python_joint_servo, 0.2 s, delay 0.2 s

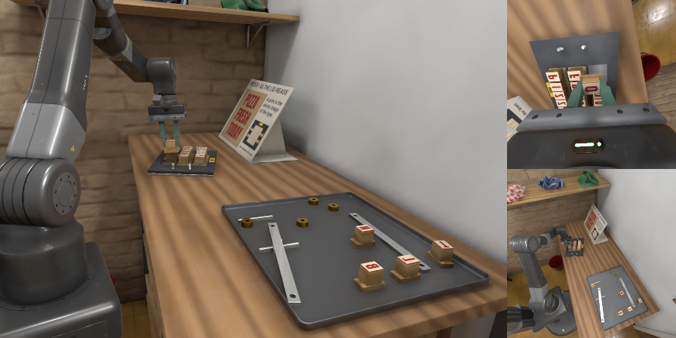R joints -55 39 73 -5 67 -4, 446 404 86, 7 -5 -100, -87 48 -9, 29. Torso joints 444. Base. Camera 78 -677 365, 51 80 -31, 85 -52 5
arm.servo_j([-0.958, 0.687, 1.276, -0.094, 1.176, -0.068])
arm.gripper.move(0.029)
torso.move(0.444)
base.move(0.000, 0.000, 0.000)

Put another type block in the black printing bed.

arm.servo_j([-0.982, 0.755, 1.263, -0.092, 1.119, -0.040])
arm.gripper.move(0.000)
